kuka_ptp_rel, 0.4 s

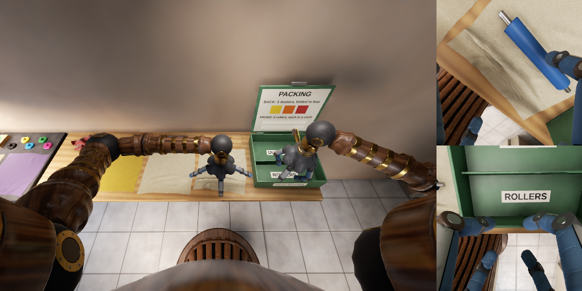R joints 82 72 -108 139 -117 91 15, 436 -317 180, 3 0 -100, -71 -70 -3, 70, tips 0 -45 179, 45 0 179, 0 44 178, -45 0 179. L joints 31 59 -107 118 -125 91 92, 448 -14 80, -1 0 -100, 100 0 -1, 156, tips 0 89 179, 145 0 158, 0 -87 179, -146 0 157. Torso joints 461. Base. Head 0 56. Camera 107 -3 873, 56 0 -83, 0 -100 0

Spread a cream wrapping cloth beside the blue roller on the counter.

R: GRIP(69.5)
L: PTP_REL {A1 0.02, A2 -0.27, A3 -0.47, A4 -0.58, A5 -0.45, A6 -0.53, A7 -0.25}
L: GRIP(142.0)
L: SET_thumb({thumb_x 0.0, thumb_y -6.0, thumb_z 0.0})
L: SET_middle({middle_x 0.0, middle_y 5.8, middle_z -0.1})
